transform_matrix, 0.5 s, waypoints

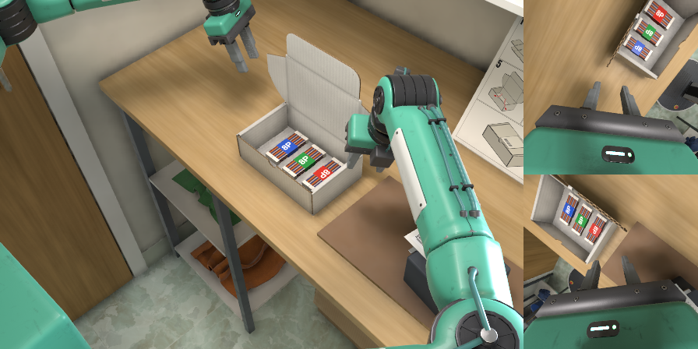R 683 -133 142, 7 33 -94, 64 -74 -22, 41. L 747 220 154, 8 -28 -96, -95 -30 1, 38. Base. Camera 122 -514 909, 42 50 -76, 69 -72 -9
right matrix: 0.769 0.636 0.070 0.683 0.583 -0.741 0.333 -0.133 0.264 -0.216 -0.940 0.142; gripper: 0.041
left matrix: 0.288 -0.954 0.080 0.747 -0.914 -0.299 -0.275 0.220 0.287 0.006 -0.958 0.154; gripper: 0.038
base: 0.000 0.000 0.000

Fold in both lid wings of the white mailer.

right matrix: 0.295 0.953 0.075 0.728 0.793 -0.288 0.537 -0.162 0.533 -0.099 -0.840 0.144
left matrix: -0.074 -0.997 -0.028 0.780 -0.934 0.079 -0.348 0.218 0.349 0.001 -0.937 0.160
base: 0.000 0.000 -0.001
